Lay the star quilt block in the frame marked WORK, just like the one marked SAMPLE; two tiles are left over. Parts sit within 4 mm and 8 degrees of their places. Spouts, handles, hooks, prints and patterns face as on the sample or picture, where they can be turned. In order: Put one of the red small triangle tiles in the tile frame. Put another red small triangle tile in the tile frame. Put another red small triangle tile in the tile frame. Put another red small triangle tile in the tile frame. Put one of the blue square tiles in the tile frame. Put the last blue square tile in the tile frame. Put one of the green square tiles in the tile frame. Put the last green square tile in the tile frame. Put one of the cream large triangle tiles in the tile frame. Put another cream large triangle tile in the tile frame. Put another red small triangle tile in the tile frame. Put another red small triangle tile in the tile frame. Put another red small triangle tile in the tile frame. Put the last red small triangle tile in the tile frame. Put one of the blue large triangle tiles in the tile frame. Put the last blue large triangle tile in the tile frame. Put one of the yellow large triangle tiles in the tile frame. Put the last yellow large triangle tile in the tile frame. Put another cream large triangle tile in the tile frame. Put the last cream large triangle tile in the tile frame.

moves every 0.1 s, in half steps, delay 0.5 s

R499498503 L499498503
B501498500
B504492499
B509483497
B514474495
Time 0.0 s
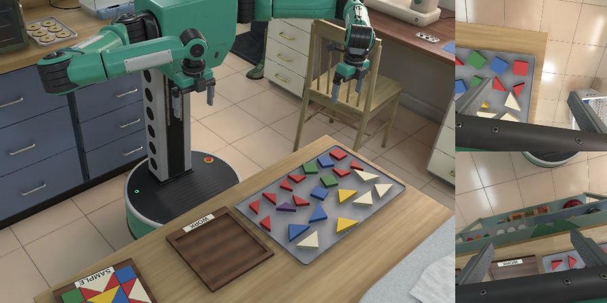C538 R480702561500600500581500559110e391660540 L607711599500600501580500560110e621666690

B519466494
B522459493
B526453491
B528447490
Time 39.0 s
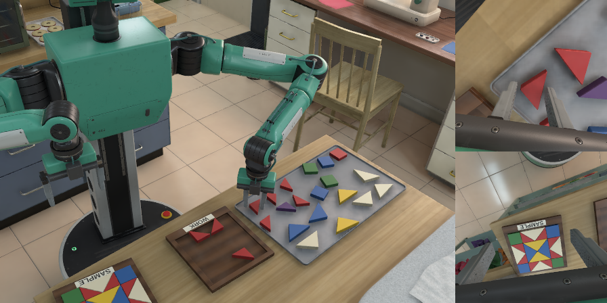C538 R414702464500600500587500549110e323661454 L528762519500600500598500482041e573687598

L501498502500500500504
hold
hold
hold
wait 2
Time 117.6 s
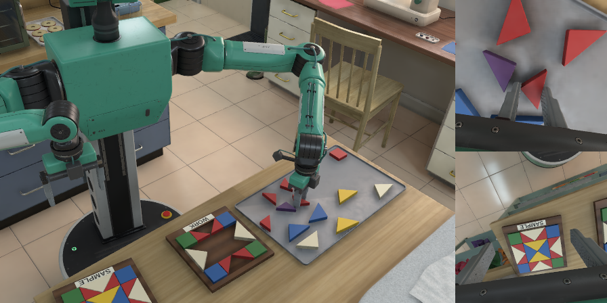C538 R414702464500600500587500549110e323661454 L564762524500600500558500582030e573684615

L455462459500486500500
L439470444500482500500e502494431
L428474433500480500500e500496419
L422484428500478500500e495498406
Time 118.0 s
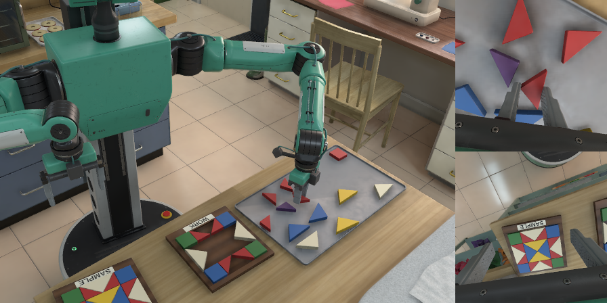C538 R414702464500600500587500549110e323661454 L563757523500600500557500582030e573684615

L422494428498476501500
L424500428498476501500
L424504428500478500500
L422510428500478500500
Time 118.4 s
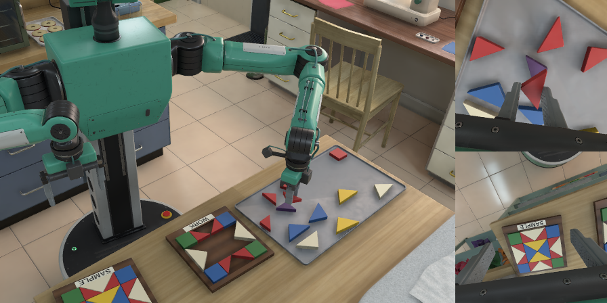C538 R414702464500600500587500549110e323661454 L553750514500600500548500588030e573682606

L426516431498478501500
L435518439498480501500e470512419
L448520451498484501500
L465518468499490498500
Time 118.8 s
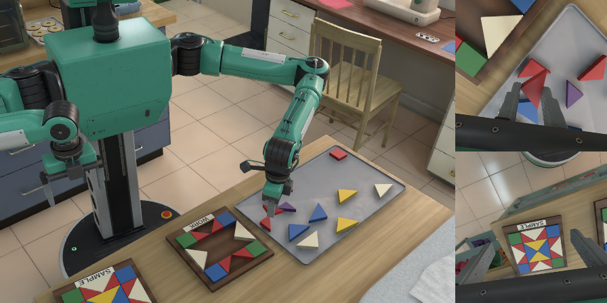C538 R414702464500600500587500549110e323661454 L538749498500600500533500595030e572683587

L479514482500494500500
L491508493
L496502500498498501500
hold
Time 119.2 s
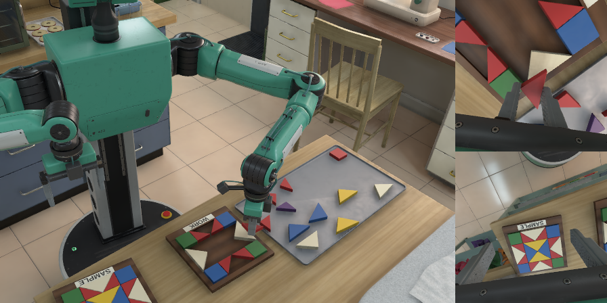C538 R414702464500600500587500549110e323661454 L523753484500600500518500598030e566686569

L501498502
hold
hold
hold
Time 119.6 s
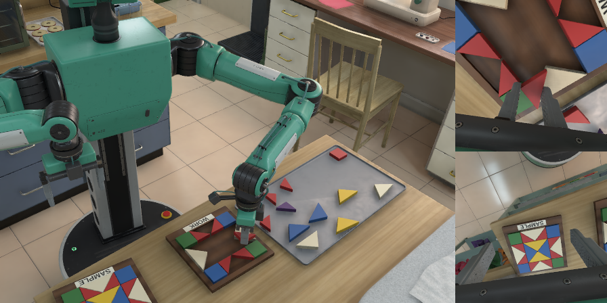C538 R414702464500600500587500549110e323661454 L519756480500600500514500599030e563688562

hold
hold
hold
hold
L501504502
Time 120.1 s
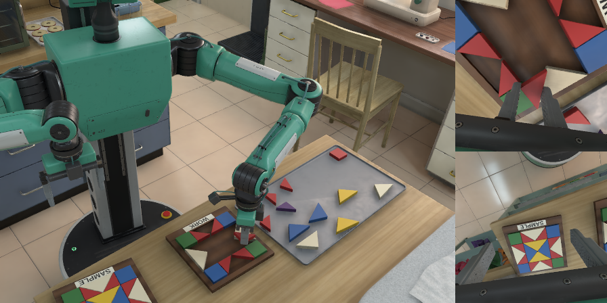C538 R414702464500600500587500549110e323661455 L519756480500600499514501599030e563688562

L499510503
L499512503
L501512502
L503510503
L506506504
L506504504
L501504504
hold
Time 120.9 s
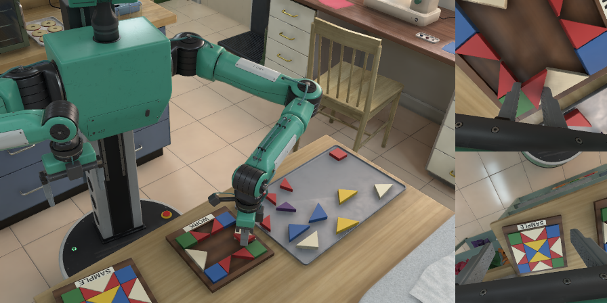C538 R414702464500600500587500549110e323661454 L519758480500600499514501599030e563689562

L498500501500500500510
L500498500500500500505
hold
L501498502
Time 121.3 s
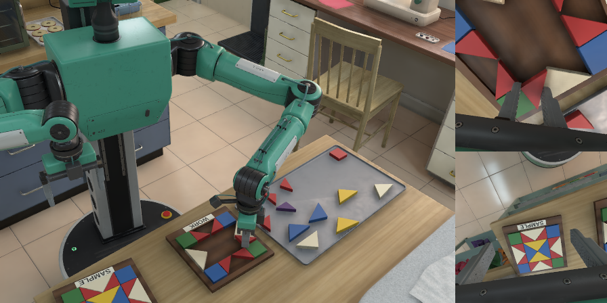C538 R414702464500600500587500549110e323661454 L520759481500600499514501599030e563690563

hold
hold
hold
hold
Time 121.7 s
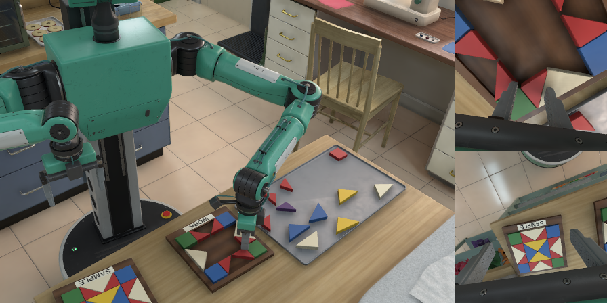C538 R414702464500600500587500549110e323661454 L520760481500600500514500599040e563690563

hold
hold
L499490503
L500480504
